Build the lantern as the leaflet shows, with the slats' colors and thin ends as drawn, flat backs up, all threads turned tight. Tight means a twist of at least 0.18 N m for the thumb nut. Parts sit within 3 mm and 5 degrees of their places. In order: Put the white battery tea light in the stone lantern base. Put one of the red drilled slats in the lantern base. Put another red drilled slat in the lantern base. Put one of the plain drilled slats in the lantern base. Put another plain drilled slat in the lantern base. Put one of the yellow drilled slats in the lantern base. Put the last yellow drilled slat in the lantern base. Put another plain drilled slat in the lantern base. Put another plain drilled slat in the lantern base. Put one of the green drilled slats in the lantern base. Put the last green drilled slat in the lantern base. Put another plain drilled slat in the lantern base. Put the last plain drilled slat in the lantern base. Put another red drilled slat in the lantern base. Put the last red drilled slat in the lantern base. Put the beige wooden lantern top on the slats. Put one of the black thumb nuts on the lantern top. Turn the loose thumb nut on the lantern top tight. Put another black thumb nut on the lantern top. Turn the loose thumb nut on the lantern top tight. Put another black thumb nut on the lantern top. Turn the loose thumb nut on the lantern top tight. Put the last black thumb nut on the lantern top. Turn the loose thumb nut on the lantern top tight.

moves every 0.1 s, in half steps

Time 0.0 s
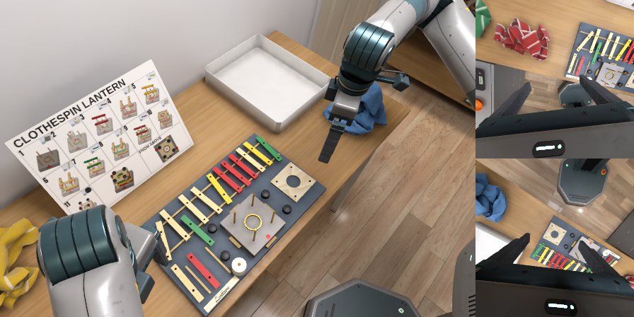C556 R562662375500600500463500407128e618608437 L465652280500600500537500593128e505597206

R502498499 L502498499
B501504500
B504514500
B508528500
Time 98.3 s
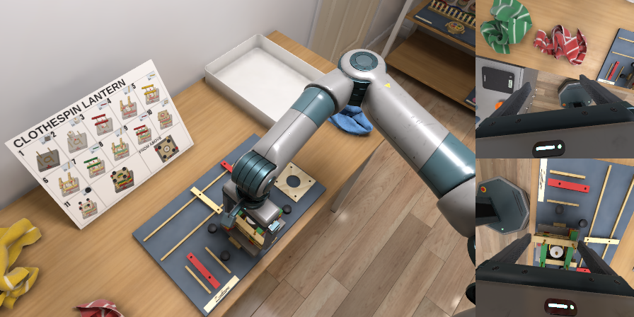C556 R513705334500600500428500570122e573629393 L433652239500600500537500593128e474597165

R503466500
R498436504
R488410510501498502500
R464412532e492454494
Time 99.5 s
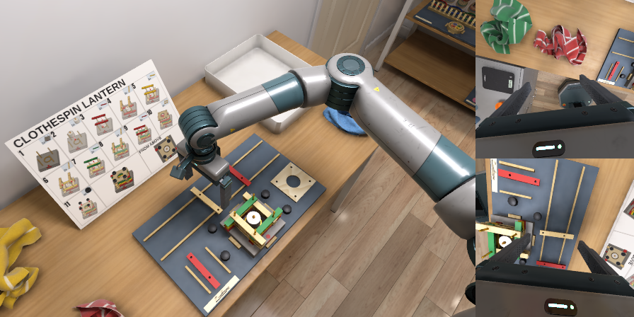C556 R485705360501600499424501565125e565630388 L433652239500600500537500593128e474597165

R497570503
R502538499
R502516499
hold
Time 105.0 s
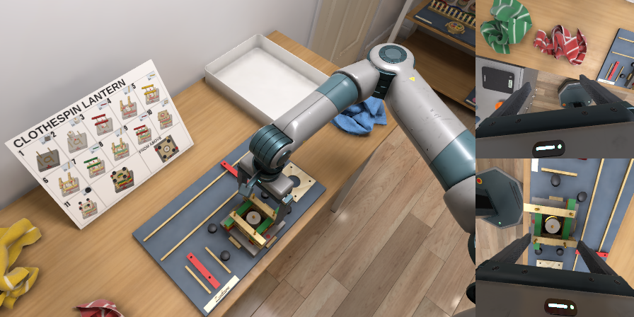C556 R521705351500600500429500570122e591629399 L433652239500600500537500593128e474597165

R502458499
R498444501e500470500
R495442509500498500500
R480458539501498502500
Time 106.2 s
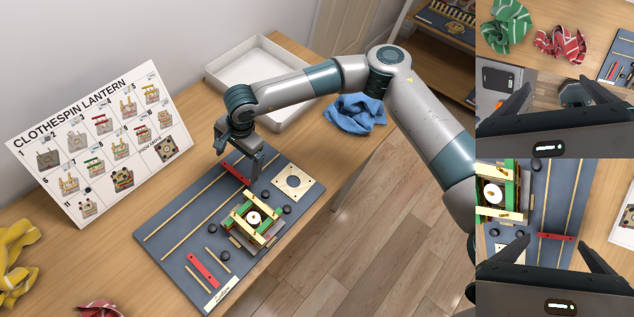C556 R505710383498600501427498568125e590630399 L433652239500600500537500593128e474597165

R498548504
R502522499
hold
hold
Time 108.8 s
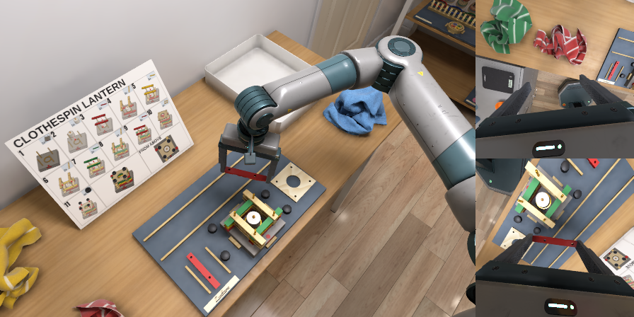C556 R513694366497600501401497515114e592625400 L433652239500600500537500593128e474597165

R562484364501370494500
R561496367499372496500
R556498379498384494500
R547498397496402495500
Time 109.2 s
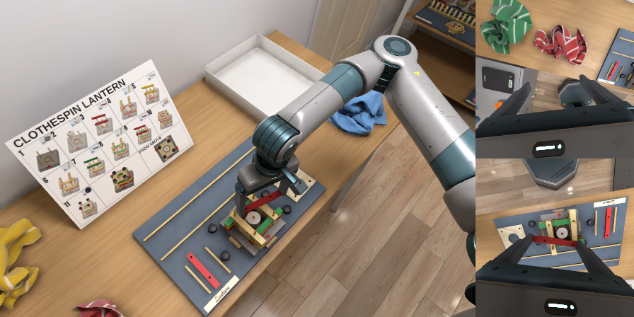C556 R522693345499600501416500446114e589624399 L433652239500600500537500593128e474597165

R533504429497434497500
R518508459499464498500
R509510482499486498500
R503508495
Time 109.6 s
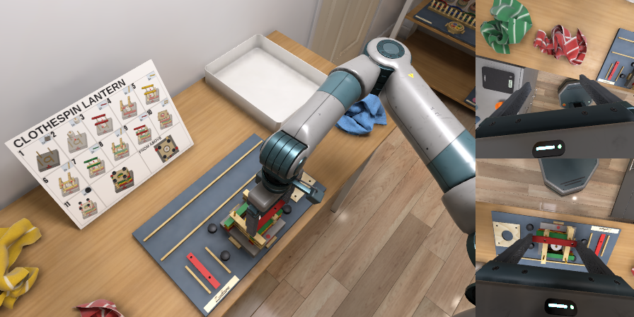C556 R525694338500600500430500429114e586625398 L433652239500600500537500593128e474597165

hold
R502502499
hold
hold
R502502499
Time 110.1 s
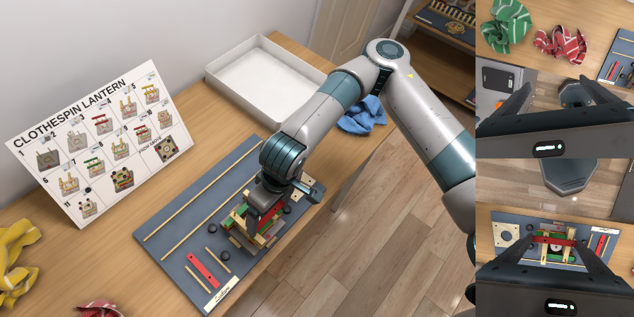C556 R525695338500600499430500429114e585625398 L433652239500600500537500593128e474597165

R502504499
R503508500
R502514499e497500500
R502528499
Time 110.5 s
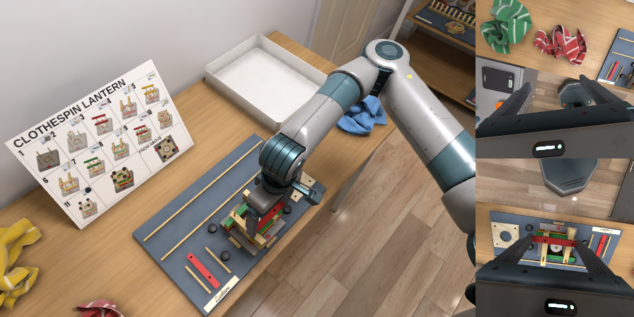C556 R525697338501600499430500429114e586626398 L433652239500600500537500593128e474597165

R502540499
R502536499
R502522499
hold
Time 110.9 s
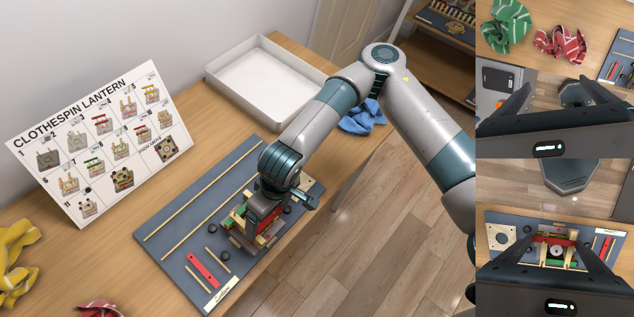C556 R525702338501600499430500429114e585628398 L433652239500600500537500593128e474597165

R502500499
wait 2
R502500499500500500510
R502500499500500500508
hold
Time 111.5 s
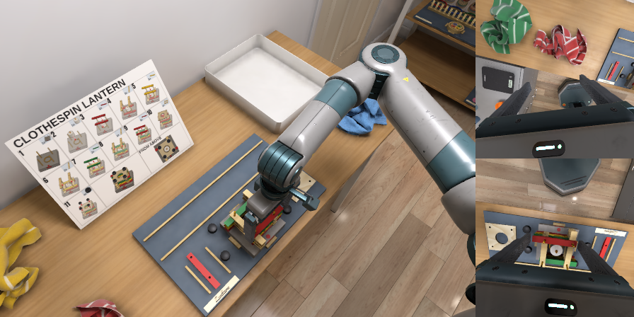C556 R525702338500600499430500429125e585628398 L433652239500600500537500593128e474597165

hold
R502486499
R502466499
R497452497501504502500
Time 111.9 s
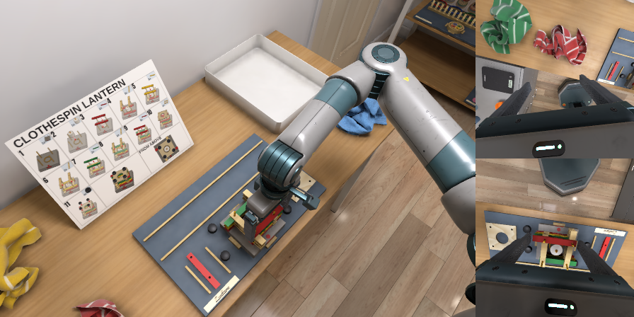C556 R525701338500600499430500429122e585627398 L433652239500600500537500593128e474597165

R490454490501514502500
R467468475500538500500
R435484455500572500500
R407494437500604500503e387492450
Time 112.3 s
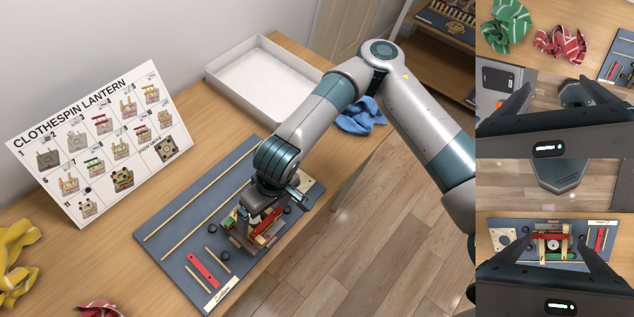C556 R520695335500600500418500443122e580624396 L433652239500600500537500593128e474597165

R389498425500624500500e373490436
R383500420501632502500
R383504417501634502500
R386522420501630502500
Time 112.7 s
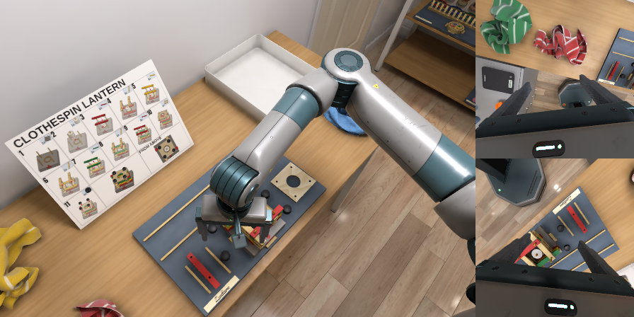C556 R501695322501600500401501514125e558623384 L433652239500600500537500593128e474597165

R395554428500620503500
R417586444500596503500e421548435
R448606465500562503500
R475596482500530503500
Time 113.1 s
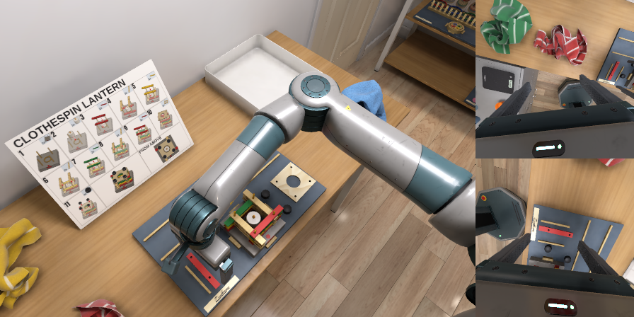C556 R485707312501600500426501567125e544629372 L433652239500600500537500593128e474597165

R493568495
R500538500
R503516500500500503500
R503506500
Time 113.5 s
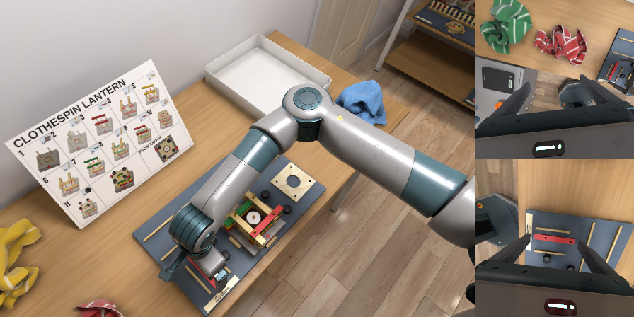C556 R484716311500600500429500571125e543635371 L433652239500600500537500593128e474597165

hold
hold
hold
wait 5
R504506502
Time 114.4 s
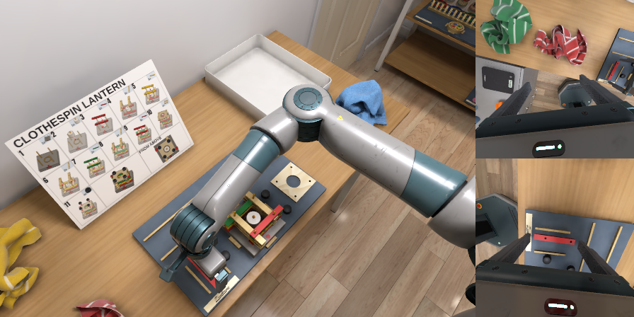C556 R484716311500600500429500571125e543635371 L433652239500600500537500593128e474597165

R504516502
R504522502
R503522500
R502516499
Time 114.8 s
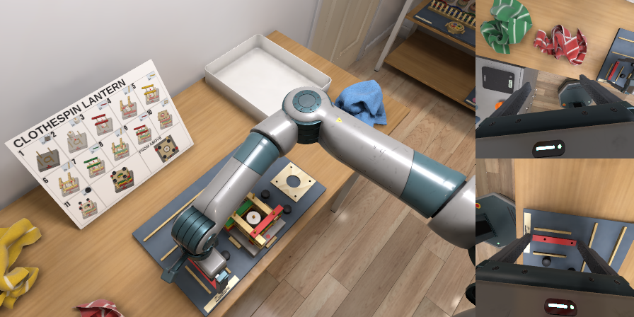C556 R484720311500600500429500571125e543637372 L433652239500600500537500593128e474597165

R502510499500500500460
R502504499501500502460
R503502500501500502490
R503502500500500500490
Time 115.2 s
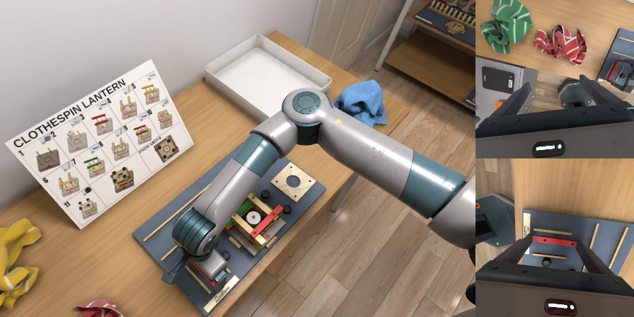C556 R484721311499600500429499571114e543638371 L433652239500600500537500593128e474597165

R503500500500500500490
R503490500
R504474502501504502500
R511430514500518500500
